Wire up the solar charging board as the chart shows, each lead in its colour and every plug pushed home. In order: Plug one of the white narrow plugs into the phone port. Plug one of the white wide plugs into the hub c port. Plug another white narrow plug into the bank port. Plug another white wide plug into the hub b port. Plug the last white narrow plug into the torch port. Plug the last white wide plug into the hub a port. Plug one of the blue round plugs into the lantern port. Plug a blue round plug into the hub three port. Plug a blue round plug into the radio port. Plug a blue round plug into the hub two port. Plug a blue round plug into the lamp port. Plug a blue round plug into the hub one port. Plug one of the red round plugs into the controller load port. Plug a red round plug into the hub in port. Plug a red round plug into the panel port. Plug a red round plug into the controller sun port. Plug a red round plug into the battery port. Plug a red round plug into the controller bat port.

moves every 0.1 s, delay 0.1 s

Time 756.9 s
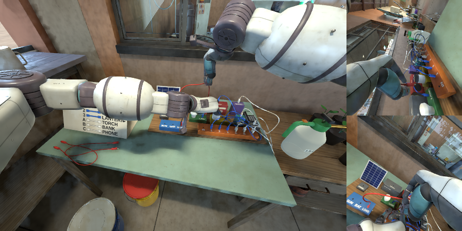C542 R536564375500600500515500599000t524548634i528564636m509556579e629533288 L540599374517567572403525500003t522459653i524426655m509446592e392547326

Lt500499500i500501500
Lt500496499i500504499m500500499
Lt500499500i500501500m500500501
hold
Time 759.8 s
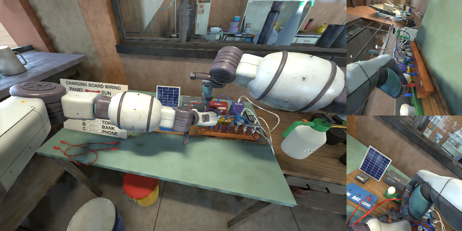C542 R538590374500600500515500599000t524548634i528564636m509556579e632546285 L542620373512568572402518500000t522454653i525431655m509445582e399557328

hold
hold
L500502500
L500503499500500501500
L500503499
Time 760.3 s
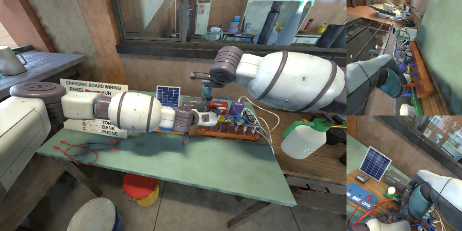C542 R538590374500600500515500599000t524548634i528564636m509556579e632546285 L542621373512569572402518500000t522454653i525431655m509445582e399557328

L500502498500500501500
L499503498
L499503499
hold
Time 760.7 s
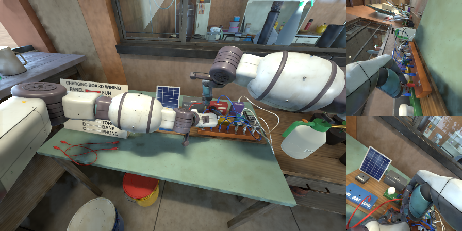C542 R538590374500600500515500599000t524548634i528564636m509556579e632546285 L542621372512569572401517500000t522454653i525431655m509445582e399557328

L501502501
L501502501
R500501500 L502503502
L502503503
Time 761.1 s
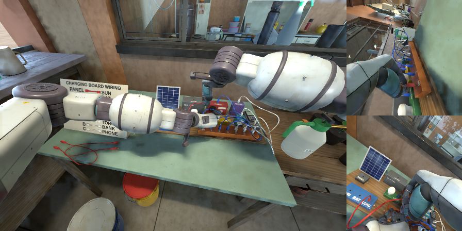C542 R538590374500600500515500599000t524548634i528564636m509556579e632546285 L542622373511569572401517500000t522454653i525431655m509445582e399558328

L502503503
L500503501
L499503499
L498504498500500499500
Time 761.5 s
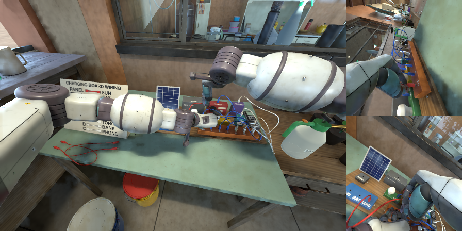C542 R538590374500600500515500599000t524548634i528564636m509556579e632546285 L543623374512569572401517500000t521454653i525431655m509445582e400559328

L498505498500500498500t501495499i500505498m500500499
L498505499499500498500t502494499i501506498m500499498
Lt502493498i501507497
Lt502493498i501508497m500499498
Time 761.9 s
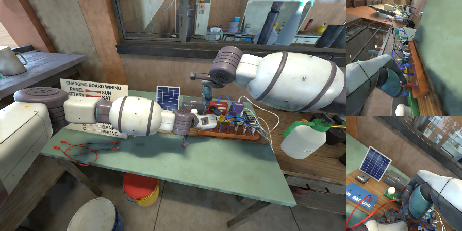C542 R538590374500600500515500599000t524548634i528564636m509556579e632546285 L542624373513569572402519500000t520453653i525431655m509445581e399561327

L500503500500500500500
hold
Lm500500499
Lt502492498i502510497
L499505500500500499500t502490497i502512496
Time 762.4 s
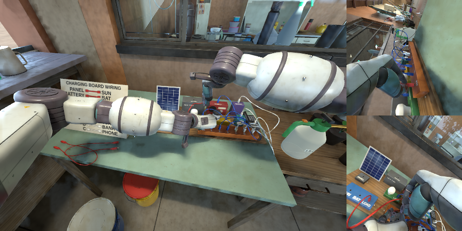C542 R538590374500600500515500599000t524548634i528564636m509556579e632546285 L542624373513568572402519500000t520452652i524431654m509444579e398561327

L499507499501500498500
L498508499500500498500t503490497i502513496
L499509500500500498500
L499510501
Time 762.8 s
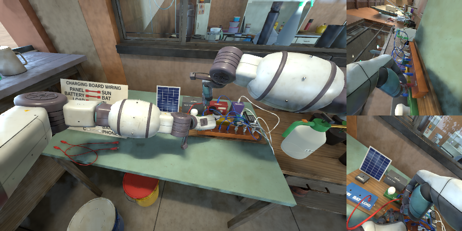C542 R538590374500600500515500599000t524548634i528564636m509556579e632546285 L542625373515567572402522500000t520452652i524431655m509444579e397564326

L499511501
L498511502499500499500
L498510501499500498500e498506497
L498508500499499498500e497506497
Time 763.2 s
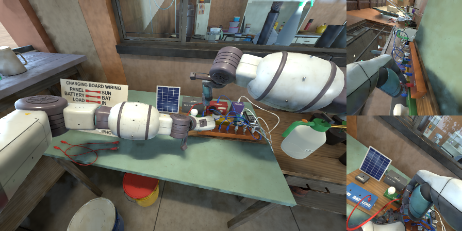C542 R538590374500600500515500599000t524548634i528564636m509556579e632546285 L542626373517567572403524500000t519451652i524430655m509444579e396567325

L498508500
L499507501499500501500
R500500501 L500506501499500503500
L500506501499500504500
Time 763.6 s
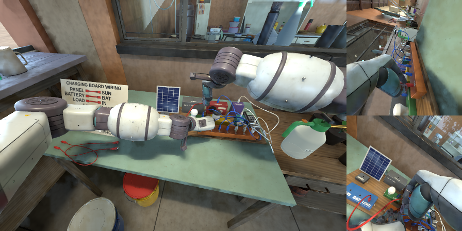C542 R538590374500600500515500599000t524548634i528564636m509556579e632547285 L542626373517567573403525500000t519451652i524430655m509444579e396568324

hold
hold
hold
L499503501
L499501501
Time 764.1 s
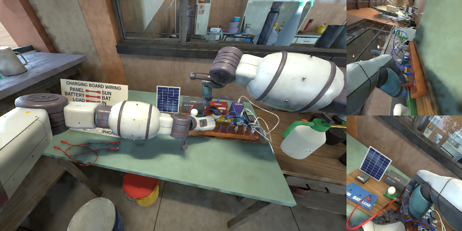C542 R538590374500600500515500599000t524548634i528564636m509556579e632547285 L542626373516567572403522500000t519451652i524430655m509444579e397566326

hold
hold
hold
L500500500500500500500
hold
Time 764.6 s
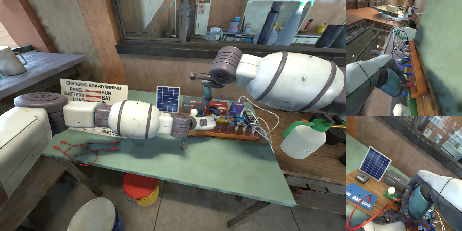C542 R538590374500600500515500599000t524548634i528564636m509556579e632546285 L542626373515567572402522500000t520451652i524431655m509444579e397565325

Lt503490497
hold
L500500500
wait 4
Lt502496498i501507497m500501503
Lt502506500i500496499m500504507
Lt502512501i499489500m500500509
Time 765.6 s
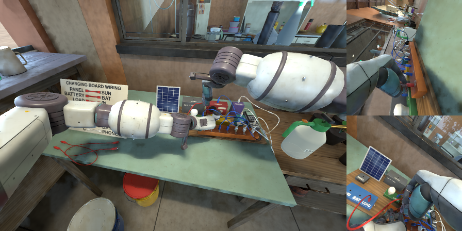C542 R538590374500600500515500599000t524548634i528564636m509556579e632546285 L542626373515568572402522500000t520452652i524431655m509445580e397565325

Lt501513501i498488500m500500506
Lm500500504
Lt500503500i500497500m500500503
hold
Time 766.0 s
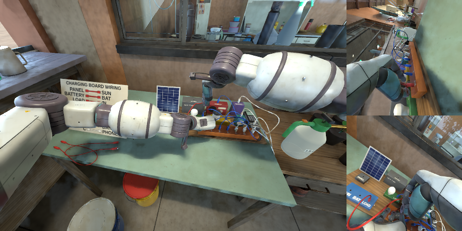C542 R538590374500600500515500599000t524548634i528564636m509556579e632546285 L542626373515568572402522500012t521465653i523419655m509446588e397565325

Li500501500m500500503
Lm499500503
R501500501 L500499498
R504502504 L498497489
R508504508 L497493479m500500501
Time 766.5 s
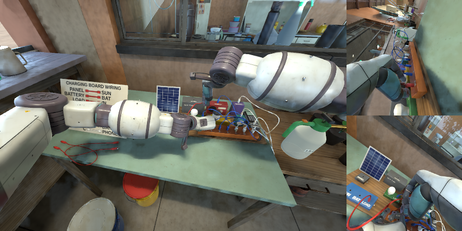C542 R538590375500600500515500599000t524548634i528564636m509556579e632546285 L542626372515568572402522500012t522465653i523419655m508446592e397565325

R511506511 L497490472
R512506512 L497488470e494497498
R511507511 L497488471e496495499
R509506509 L497489474
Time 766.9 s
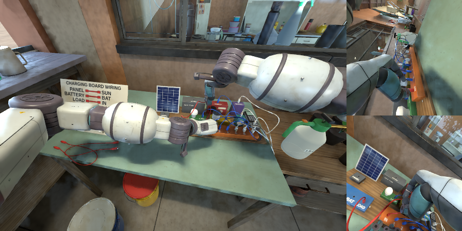C542 R543592379500600500515500599000t524548634i528564636m509556579e633548284 L541621361516567572403522500012t522465653i523419655m508446593e394565324

R508505508 L498492478
R506504506 L498494483
R504502504 L499496491
hold
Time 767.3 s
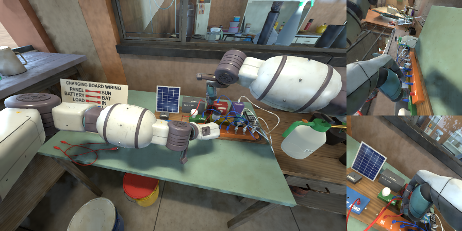C542 R546594382500600500515500599000t524548634i528564636m509556579e633549283 L539618353516567572403522500012t522465653i523419655m508446593e392564324

hold
hold
Rt501505498i501496498 L489496494
Rt500496503i499505503m500499504 L478490489
Rt498480509i496522509m500498509 L467485484e468485486
